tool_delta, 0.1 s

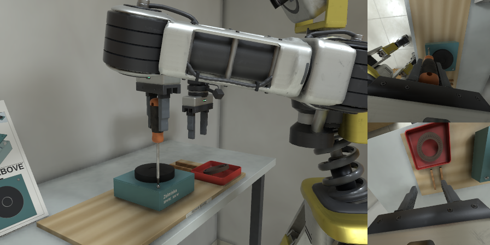R 45 235 1019, 0 100 1, -56 0 -83, 60. L -58 148 730, 0 100 0, -62 0 79, 33. Base. Camera 368, 0 19 98, 100 0 0

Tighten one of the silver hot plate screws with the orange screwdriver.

R500500500 L500501500500500443490 B500500500
